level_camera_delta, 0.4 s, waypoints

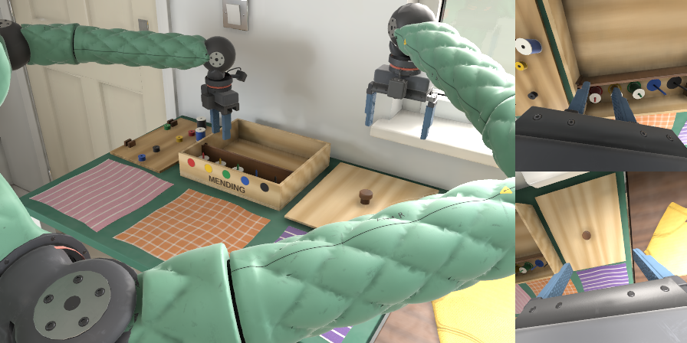R 295 438 964, 0 100 0, 84 0 -54, 110. L -96 564 1204, 0 100 0, 60 0 -80, 41. Base. Camera 671, 0 50 87, 100 0 0

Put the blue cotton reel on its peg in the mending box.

R500500500 L429516644501500500503 B500500500
